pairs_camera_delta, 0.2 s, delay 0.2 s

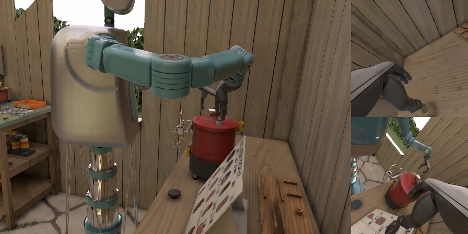R 160 -12 993, -6 96 27, -3 -27 96, 55, tips 15 12 124, 21 82 125, 4 82 125. L 189 -54 1589, -6 96 27, -98 0 -20, 58, tips 15 -10 125, 21 -83 125, 4 -83 125. Base. Camera 1401, 6 -96 -27

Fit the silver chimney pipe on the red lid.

R: position x=-5 y=+6 z=+1 rotation rx=-1.0 ry=+14.9 rz=+4.2 grip=+12 thumb thumb_x=+0 thumb_y=-7 thumb_z=+0 index index_x=+0 index_y=+6 index_z=+0 middle middle_x=+0 middle_y=+6 middle_z=+0 | L: position x=-10 y=+63 z=+60 rotation rx=+0.0 ry=+0.1 rz=+0.0 grip=+1 thumb thumb_x=+0 thumb_y=+0 thumb_z=+0 index index_x=+0 index_y=+0 index_z=+0 middle middle_x=+0 middle_y=+0 middle_z=+0 | base forward=+0 left=+0 turn_left=+0.0
